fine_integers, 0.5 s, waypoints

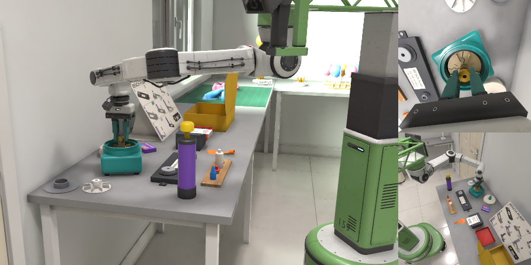R 787 -307 127, 0 0 -100, 89 -46 0, 26. Base. Camera 989 1175 537, -31 -92 -26, -95 32 1
78708,-30697,12661,-26835,-16329,5,2619,0,0,0

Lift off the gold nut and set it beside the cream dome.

76868,-31875,14807,-27762,-14712,-6,30,10,1,-4
